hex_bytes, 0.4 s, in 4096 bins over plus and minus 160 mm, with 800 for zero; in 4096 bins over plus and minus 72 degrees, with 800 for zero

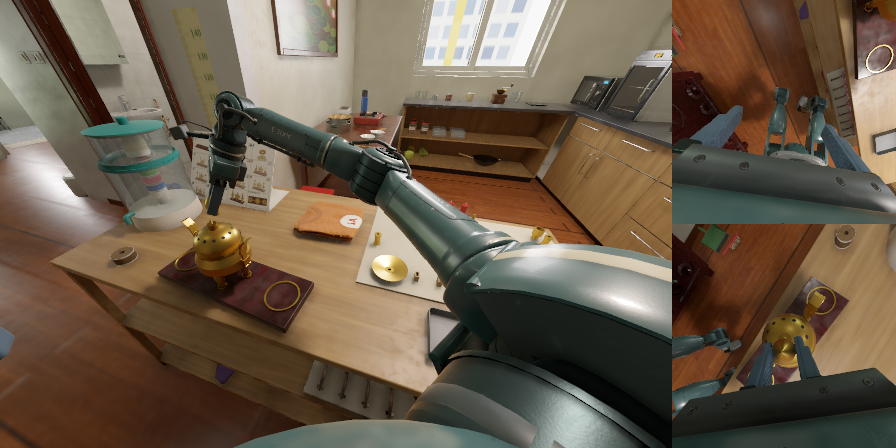R -279 264 434, -42 88 -20, -44 0 90, 29. L -299 164 44, 0 100 0, 80 0 60, 110. Base. Head -37 36. Camera 519, 0 59 81, 100 0 0

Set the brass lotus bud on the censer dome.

8707FB8C0800800800CC0800800800800800800000800800800800800
